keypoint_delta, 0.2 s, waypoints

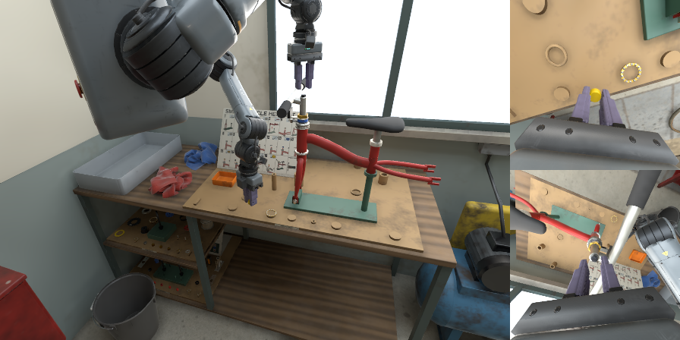R 142 218 899, 0 100 0, -98 0 -19, 24. L -51 627 851, -1 100 0, 66 0 -75, 21. Base. Camera 698, -3 50 86, 100 6 0

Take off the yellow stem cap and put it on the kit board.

R500501499502500501502500501 L498534500489501514516501484 B500500500
